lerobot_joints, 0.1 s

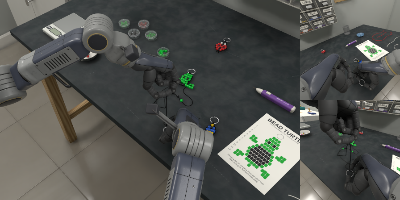R joints 32 24 -59 91 37 -60 23, 495 8 21, -13 48 -87, 97 26 0, 10, tips 18 29 107, 18 64 109, 6 44 67, -10 41 60, -21 40 55. L joints 34 43 -61 98 45 -72 33, 518 34 120, -11 -41 -91, -97 26 0, 0, tips 17 -41 107, 19 -51 107, 7 -45 63, -10 -43 56, -22 -42 51. Torso joints 513. Camera 130 -332 711, 45 49 -75, 71 -70 -4
{"right_j1.pos": 31.6, "right_j2.pos": 24.4, "right_j3.pos": -59.1, "right_j4.pos": 91.3, "right_j5.pos": 36.6, "right_j6.pos": -59.5, "right_j7.pos": 23.0, "right_grip.pos": 11, "right_thumb_x.pos": 17.6, "right_thumb_y.pos": 28.5, "right_thumb_z.pos": 106.9, "right_index_x.pos": 17.7, "right_index_y.pos": 64.0, "right_index_z.pos": 108.9, "right_middle_x.pos": 6.2, "right_middle_y.pos": 43.8, "right_middle_z.pos": 67.0, "right_ring_x.pos": -10.0, "right_ring_y.pos": 41.5, "right_ring_z.pos": 60.1, "right_little_x.pos": -21.1, "right_little_y.pos": 40.4, "right_little_z.pos": 54.7, "left_j1.pos": 34.2, "left_j2.pos": 43.3, "left_j3.pos": -60.5, "left_j4.pos": 97.8, "left_j5.pos": 45.2, "left_j6.pos": -72.1, "left_j7.pos": 32.8, "left_grip.pos": 0, "left_thumb_x.pos": 17.3, "left_thumb_y.pos": -41.0, "left_thumb_z.pos": 106.5, "left_index_x.pos": 19.3, "left_index_y.pos": -50.7, "left_index_z.pos": 107.4, "left_middle_x.pos": 6.9, "left_middle_y.pos": -44.5, "left_middle_z.pos": 62.7, "left_ring_x.pos": -10.0, "left_ring_y.pos": -43.2, "left_ring_z.pos": 56.0, "left_little_x.pos": -22.0, "left_little_y.pos": -42.1, "left_little_z.pos": 50.7, "t1.pos": 513.0}

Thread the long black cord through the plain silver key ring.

{"right_j1.pos": 30.7, "right_j2.pos": 24.8, "right_j3.pos": -58.9, "right_j4.pos": 91.9, "right_j5.pos": 36.0, "right_j6.pos": -60.0, "right_j7.pos": 24.5, "right_grip.pos": 0, "right_thumb_x.pos": 17.5, "right_thumb_y.pos": 30.9, "right_thumb_z.pos": 105.5, "right_index_x.pos": 18.4, "right_index_y.pos": 59.4, "right_index_z.pos": 106.9, "right_middle_x.pos": 6.2, "right_middle_y.pos": 43.8, "right_middle_z.pos": 66.6, "right_ring_x.pos": -10.1, "right_ring_y.pos": 41.5, "right_ring_z.pos": 59.4, "right_little_x.pos": -20.7, "right_little_y.pos": 40.5, "right_little_z.pos": 54.3, "left_j1.pos": 34.2, "left_j2.pos": 43.3, "left_j3.pos": -60.5, "left_j4.pos": 97.8, "left_j5.pos": 45.2, "left_j6.pos": -72.1, "left_j7.pos": 32.8, "left_grip.pos": 0, "left_thumb_x.pos": 18.4, "left_thumb_y.pos": -47.2, "left_thumb_z.pos": 103.3, "left_index_x.pos": 20.2, "left_index_y.pos": -45.9, "left_index_z.pos": 104.6, "left_middle_x.pos": 6.9, "left_middle_y.pos": -44.5, "left_middle_z.pos": 63.1, "left_ring_x.pos": -10.2, "left_ring_y.pos": -42.7, "left_ring_z.pos": 55.8, "left_little_x.pos": -21.5, "left_little_y.pos": -41.7, "left_little_z.pos": 50.8, "t1.pos": 513.0}
